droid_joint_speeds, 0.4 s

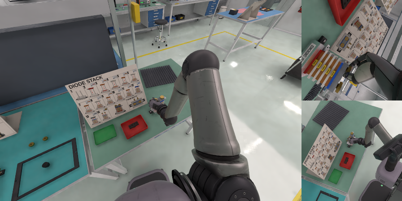R joints 122 14 0 124 -19 72 -81, 520 -187 123, 79 -45 -42, 51 86 2, 10, tips 12 25 104, 12 57 105, 6 38 53, -9 36 47. Torso joints 807. Base. Head -18 52. Camera 122 -25 673, 58 -19 -79, -31 -95 0

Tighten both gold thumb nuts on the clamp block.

[0.00, 0.00, 0.00, 0.00, 0.00, 0.00, 0.00, 0.73, -0.002, -0.035, 0.001, -0.002, 0.030, 0.002, 0.000, -0.003, 0.008, 0.000, -0.002, 0.006, 0.000, 0.000, 0.000, 0.000, 0.00, 0.00]
